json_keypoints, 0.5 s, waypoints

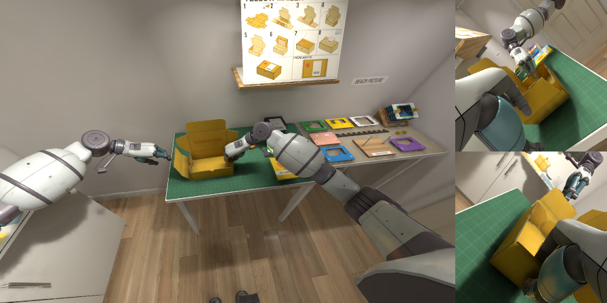R 666 -104 39, 24 13 -96, -8 99 12, 0, tips 21 46 152, 25 70 154, 9 55 78. L 660 237 104, 22 -33 -92, 2 94 -33, 32, tips 21 -22 153, 22 -94 155, 8 -54 93. Base. Head -9 49. Camera 164 -12 687, 65 -10 -75, -15 -99 0
{"right": {"points": [637.5, -119.8, 154.6, 666.9, -113.6, 37.9, 665.3, -93.8, 40.3], "thumb": [21.5, 45.8, 152.3], "index": [24.5, 70.1, 153.5], "middle": [8.6, 55.5, 78.3]}, "left": {"points": [633.8, 276.4, 214.1, 661.0, 261.9, 95.2, 659.7, 212.8, 112.3], "thumb": [21.3, -21.6, 153.2], "index": [21.5, -94.4, 154.9], "middle": [8.2, -53.7, 93.1]}, "base": [0.0, 0.0, 0.000], "head": [-0.150, 0.851]}

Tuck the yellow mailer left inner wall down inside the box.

{"right": {"points": [638.0, -118.8, 147.1, 666.6, -112.8, 30.3, 665.0, -93.0, 32.6], "thumb": [26.1, 58.9, 148.2], "index": [26.3, 57.5, 149.0], "middle": [8.5, 55.4, 78.2]}, "left": {"points": [633.1, 261.1, 212.1, 662.9, 247.4, 93.7, 660.0, 198.2, 110.1], "thumb": [21.4, -21.9, 153.2], "index": [21.4, -93.8, 154.9], "middle": [8.2, -53.9, 93.5]}, "head": [-0.151, 0.851]}
